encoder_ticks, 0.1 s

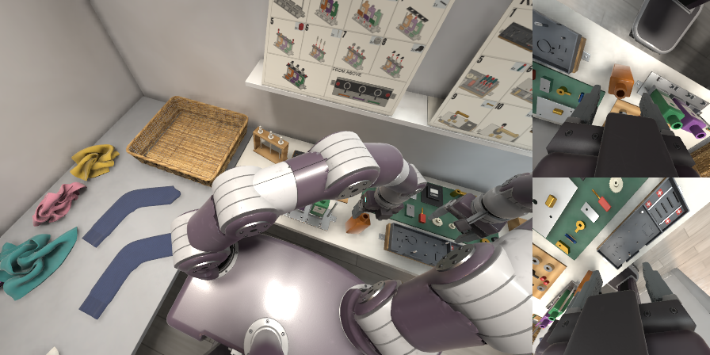R joints 33 24 13 107 1 36 -1, 376 -394 216, 1 1 -100, -53 -85 -1, 74. L joints -52 41 26 66 0 47 -111, 361 -194 156, 0 0 -100, -29 96 0, 72. Torso joints 764. Base. Camera 5 21 824, 47 19 -86, 36 -93 0
2425,2317,2198,3267,2056,2456,2032,74,1459,2510,2345,2799,2048,2587,781,72,764,0,0,2048

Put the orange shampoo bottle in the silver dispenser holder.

2425,2318,2198,3266,2056,2457,2032,74,1459,2517,2346,2795,2048,2583,781,72,764,0,0,2048
